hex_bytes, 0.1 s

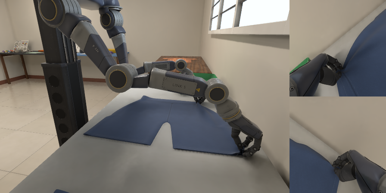R 329 371 480, 0 100 0, 97 0 -23, 0, tips 17 45 121, 29 52 125, 4 54 124, -12 49 121, -28 51 109. L 307 370 912, 0 100 -1, -97 0 23, 0, tips 17 -44 121, 28 -55 125, 4 -57 125, -12 -51 122, -28 -53 109. Base. Camera 386, 0 35 94, 100 1 0

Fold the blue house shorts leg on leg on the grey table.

7FC7EE7C9800800800FFF8008008008008008008008008008008008008008008007F88097E6800800800FFF8007F3806800800800800800800800800800800800800800800800
